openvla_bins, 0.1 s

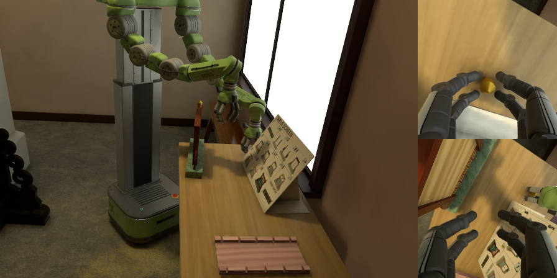R 79 -91 1579, -8 90 44, 83 -18 53, 34, tips 18 -24 146, 18 25 147, -18 25 146, -18 -25 146. L 222 67 1802, -9 90 43, 88 -13 45, 25, tips 19 21 146, 18 -21 147, -18 -21 146, -18 21 147. Base. Camera 842, 8 -90 -43

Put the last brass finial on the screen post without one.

128 128 128 128 128 128 69 128 128 128 128 128 128 128 128 128 128 128 128 128 128 128 128 128 128 52 128 128 128 128 128 128 128 128 128 128 128 128 128 128 128
